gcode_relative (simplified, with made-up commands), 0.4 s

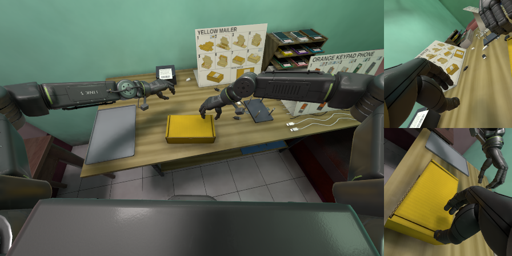R 471 -73 105, -1 -1 -100, 17 99 -1, 40, tips 13 13 105, 18 65 105, 4 66 106, -11 66 102, -23 68 92. L 581 113 128, 33 -34 -88, -52 72 -47, 24, tips 13 -21 104, 18 -57 105, 4 -58 105, -10 -58 102, -24 -60 92. Base. Head 1 57. Camera 124 2 555, 54 1 -84, 1 -100 0

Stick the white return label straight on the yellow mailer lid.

T1 G91 G1 X8.7 Y-13.2 Z-1.4 A0.1 B-0.4 C5.0 S40.4
T2 G91 G1 X33.3 Y13.4 Z8.0 A-8.8 B-9.2 C25.7 S23.7
